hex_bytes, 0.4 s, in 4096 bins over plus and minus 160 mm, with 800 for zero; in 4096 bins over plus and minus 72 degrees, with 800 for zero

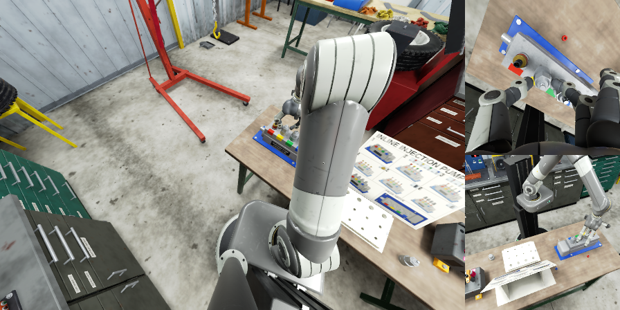R 285 636 528, 0 100 0, 99 0 -12, 35, tips 0 -30 175, 30 112 167, 0 28 178, -30 113 166. Base. Camera 820, 0 87 49, 100 0 0

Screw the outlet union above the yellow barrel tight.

8027FF7918008026A4C3680080080080088079880080080080083C7CE800800800
